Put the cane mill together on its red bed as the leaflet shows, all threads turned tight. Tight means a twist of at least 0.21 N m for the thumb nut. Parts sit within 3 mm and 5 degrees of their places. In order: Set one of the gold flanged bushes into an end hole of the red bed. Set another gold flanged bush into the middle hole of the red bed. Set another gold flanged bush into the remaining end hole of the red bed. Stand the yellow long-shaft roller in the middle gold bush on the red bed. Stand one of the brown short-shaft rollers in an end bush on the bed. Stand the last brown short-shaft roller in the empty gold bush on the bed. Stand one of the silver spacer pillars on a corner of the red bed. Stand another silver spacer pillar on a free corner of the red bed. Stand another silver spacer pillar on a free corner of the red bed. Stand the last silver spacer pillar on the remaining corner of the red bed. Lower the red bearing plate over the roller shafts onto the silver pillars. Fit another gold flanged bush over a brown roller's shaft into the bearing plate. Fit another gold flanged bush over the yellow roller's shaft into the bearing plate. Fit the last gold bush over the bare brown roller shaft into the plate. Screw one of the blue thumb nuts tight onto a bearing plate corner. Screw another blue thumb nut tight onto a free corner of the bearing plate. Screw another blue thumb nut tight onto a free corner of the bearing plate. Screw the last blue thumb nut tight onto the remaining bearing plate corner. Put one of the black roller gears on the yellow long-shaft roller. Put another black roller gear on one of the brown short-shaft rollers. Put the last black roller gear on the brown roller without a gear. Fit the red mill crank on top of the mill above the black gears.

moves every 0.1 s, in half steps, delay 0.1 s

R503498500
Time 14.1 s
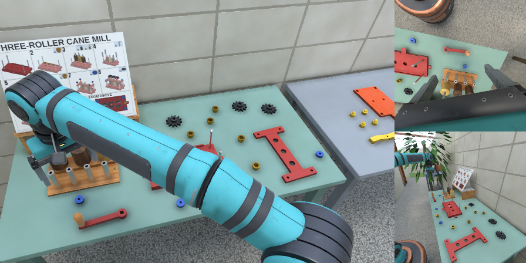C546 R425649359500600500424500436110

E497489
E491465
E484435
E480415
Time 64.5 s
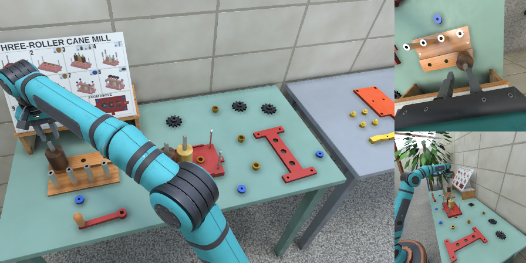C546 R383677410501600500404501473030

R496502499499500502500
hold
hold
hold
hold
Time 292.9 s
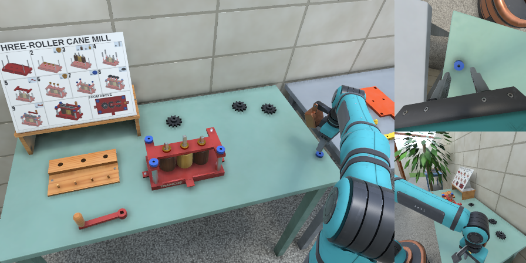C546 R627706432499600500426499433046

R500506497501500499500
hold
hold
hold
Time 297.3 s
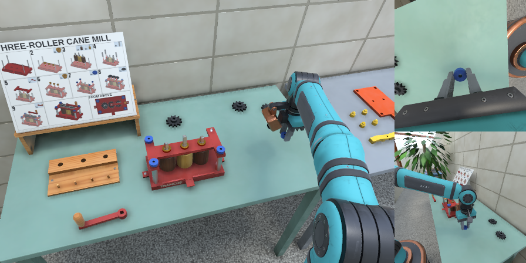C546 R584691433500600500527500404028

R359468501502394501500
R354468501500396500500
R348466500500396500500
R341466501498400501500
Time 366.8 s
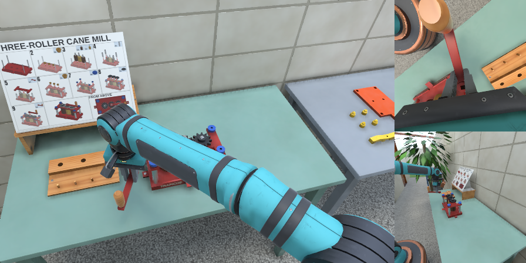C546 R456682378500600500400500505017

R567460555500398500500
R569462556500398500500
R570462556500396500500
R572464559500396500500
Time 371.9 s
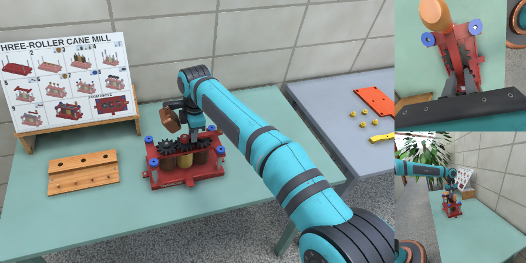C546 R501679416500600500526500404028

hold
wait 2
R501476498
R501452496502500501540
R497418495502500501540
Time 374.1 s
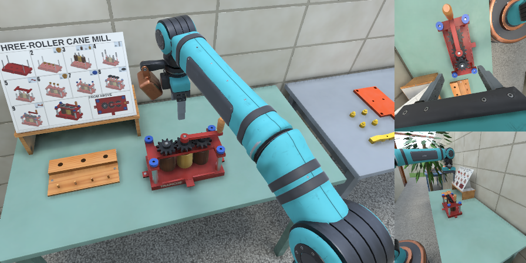C546 R489643413500600500526500404080

hold
hold
hold
hold
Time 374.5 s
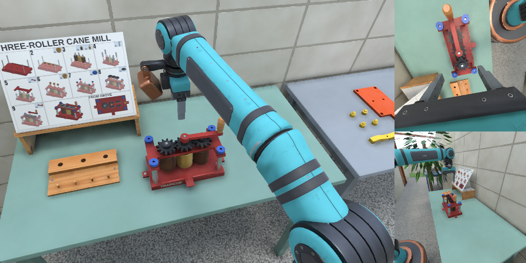C546 R489643413500600500526500404080

done
